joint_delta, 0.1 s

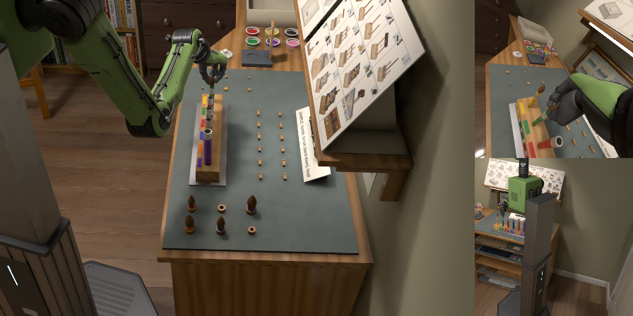R joints 8 17 98 -72 32, 534 -294 1017, 4 4 -100, 88 -48 2, 7, tips 14 37 123, 25 57 125, 5 61 126, -10 43 56. Torso joints 931. Base. Camera -718 -719 1972, 69 18 -70, 29 -96 4

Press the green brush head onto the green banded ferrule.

R500498495506498503t500498500i500502500m500502500r500500500 B500500500
